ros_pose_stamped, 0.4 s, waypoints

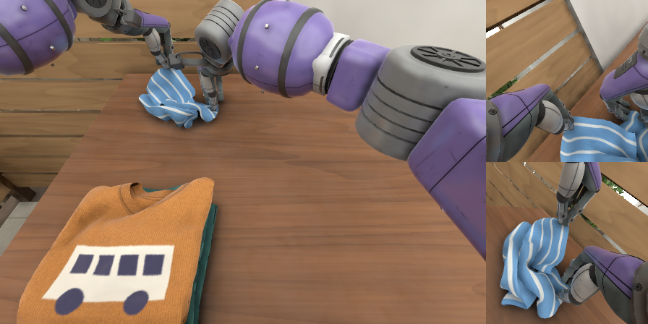R 702 78 16, 0 0 -100, 95 31 0, 13, tips 15 31 125, 21 59 126, 4 60 126, -13 60 122. L 757 183 90, 16 -7 -98, -91 38 -18, 0, tips 16 -43 125, 21 -51 126, 4 -49 127, -13 -47 122. Base. Head 0 49. Camera 209 0 349, 66 0 -75, 0 -100 0
right_pose: {position: {x: 0.7021, y: 0.0784, z: 0.0155}, orientation: {x: 0.589, y: 0.808, z: 0.000, w: 0.000}}
right_gripper: {position: 0.0132}
right_thumb: {thumb_x: 0.0147, thumb_y: 0.0312, thumb_z: 0.1246}
right_index: {index_x: 0.0208, index_y: 0.0594, index_z: 0.1257}
right_middle: {middle_x: 0.0039, middle_y: 0.0595, middle_z: 0.1256}
right_ring: {ring_x: -0.0126, ring_y: 0.0600, ring_z: 0.1217}
left_pose: {position: {x: 0.7569, y: 0.1830, z: 0.0904}, orientation: {x: -0.553, y: 0.829, z: -0.074, w: 0.048}}
left_gripper: {position: 0.0000}
left_thumb: {thumb_x: 0.0159, thumb_y: -0.0430, thumb_z: 0.1246}
left_index: {index_x: 0.0214, index_y: -0.0514, index_z: 0.1259}
left_middle: {middle_x: 0.0042, middle_y: -0.0487, middle_z: 0.1266}
left_ring: {ring_x: -0.0127, ring_y: -0.0469, ring_z: 0.1218}
base: {forward: 0.0000, left: 0.0000, turn_left: 0.000}
head: {pan: -0.001, tilt: 0.851}

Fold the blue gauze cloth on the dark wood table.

right_pose: {position: {x: 0.7028, y: 0.0779, z: 0.0124}, orientation: {x: 0.590, y: 0.807, z: 0.001, w: 0.001}}
right_gripper: {position: 0.0006}
right_thumb: {thumb_x: 0.0146, thumb_y: 0.0390, thumb_z: 0.1247}
right_index: {index_x: 0.0209, index_y: 0.0504, index_z: 0.1258}
right_middle: {middle_x: 0.0039, middle_y: 0.0505, middle_z: 0.1256}
right_ring: {ring_x: -0.0126, ring_y: 0.0521, ring_z: 0.1218}
left_pose: {position: {x: 0.7574, y: 0.1831, z: 0.0899}, orientation: {x: -0.553, y: 0.829, z: -0.074, w: 0.048}}
left_thumb: {thumb_x: 0.0168, thumb_y: -0.0572, thumb_z: 0.1193}
left_index: {index_x: 0.0203, index_y: -0.0429, index_z: 0.1227}
left_middle: {middle_x: 0.0043, middle_y: -0.0429, middle_z: 0.1238}
left_ring: {ring_x: -0.0127, ring_y: -0.0471, ring_z: 0.1217}
